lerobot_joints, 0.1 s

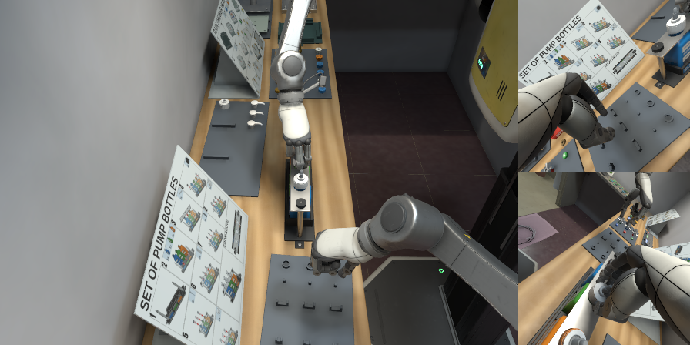R joints 86 46 -120 99 -31 19 97, 507 -50 1003, -1 -1 -100, -12 99 -1, 28, tips 15 28 134, 26 72 135, 7 72 135, -11 47 60. L joints 16 77 -57 140 15 -56 68, 451 291 1014, 0 0 -100, -97 26 0, 12, tips 15 -31 134, 16 -71 136, 7 -47 80, -11 -44 71. Torso joints 896. Base. Camera 550 768 1760, 6 -71 -70, -100 -4 -4
{"right_j1.pos": 86.2, "right_j2.pos": 46.3, "right_j3.pos": -120.3, "right_j4.pos": 98.8, "right_j5.pos": -31.4, "right_j6.pos": 19.3, "right_j7.pos": 97.5, "right_grip.pos": 27, "right_thumb_x.pos": 14.8, "right_thumb_y.pos": 27.7, "right_thumb_z.pos": 133.7, "right_index_x.pos": 26.3, "right_index_y.pos": 72.0, "right_index_z.pos": 135.4, "right_middle_x.pos": 7.3, "right_middle_y.pos": 72.1, "right_middle_z.pos": 134.8, "right_ring_x.pos": -10.7, "right_ring_y.pos": 47.1, "right_ring_z.pos": 60.1, "left_j1.pos": 16.3, "left_j2.pos": 77.5, "left_j3.pos": -56.5, "left_j4.pos": 139.7, "left_j5.pos": 15.0, "left_j6.pos": -55.9, "left_j7.pos": 67.8, "left_grip.pos": 12, "left_thumb_x.pos": 15.3, "left_thumb_y.pos": -30.6, "left_thumb_z.pos": 134.0, "left_index_x.pos": 16.1, "left_index_y.pos": -70.7, "left_index_z.pos": 135.5, "left_middle_x.pos": 7.1, "left_middle_y.pos": -46.9, "left_middle_z.pos": 80.4, "left_ring_x.pos": -10.6, "left_ring_y.pos": -43.6, "left_ring_z.pos": 71.1, "t1.pos": 895.9, "forward.pos": 0.0, "left.pos": 0.0, "turn_left.pos": 0.0}

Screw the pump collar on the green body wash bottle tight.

{"right_j1.pos": 92.8, "right_j2.pos": 45.1, "right_j3.pos": -131.8, "right_j4.pos": 109.3, "right_j5.pos": -26.2, "right_j6.pos": -7.6, "right_j7.pos": 116.2, "right_grip.pos": 13, "right_thumb_x.pos": 16.6, "right_thumb_y.pos": 54.5, "right_thumb_z.pos": 124.9, "right_index_x.pos": 23.8, "right_index_y.pos": 57.2, "right_index_z.pos": 131.2, "right_middle_x.pos": 6.3, "right_middle_y.pos": 59.8, "right_middle_z.pos": 130.1, "right_ring_x.pos": -10.7, "right_ring_y.pos": 46.4, "right_ring_z.pos": 60.4, "left_j1.pos": 16.4, "left_j2.pos": 77.4, "left_j3.pos": -56.6, "left_j4.pos": 139.6, "left_j5.pos": 15.1, "left_j6.pos": -55.9, "left_j7.pos": 67.8, "left_grip.pos": 11, "left_thumb_x.pos": 15.2, "left_thumb_y.pos": -30.3, "left_thumb_z.pos": 134.0, "left_index_x.pos": 16.4, "left_index_y.pos": -69.8, "left_index_z.pos": 135.5, "left_middle_x.pos": 7.0, "left_middle_y.pos": -47.0, "left_middle_z.pos": 80.6, "left_ring_x.pos": -10.6, "left_ring_y.pos": -43.9, "left_ring_z.pos": 71.3, "t1.pos": 895.9, "forward.pos": 0.0, "left.pos": 0.0, "turn_left.pos": 0.0}
